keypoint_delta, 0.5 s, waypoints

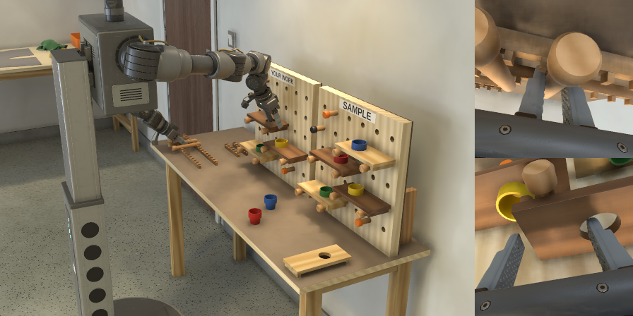R 148 804 2351, 36 92 17, -44 0 90, 70. L -266 1052 2774, 65 69 32, -44 0 90, 18. Base. Camera 1076, 0 38 93, 100 1 0

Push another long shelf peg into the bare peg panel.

R468470435501500496497499505 L500500500508501484492501516 B500500501
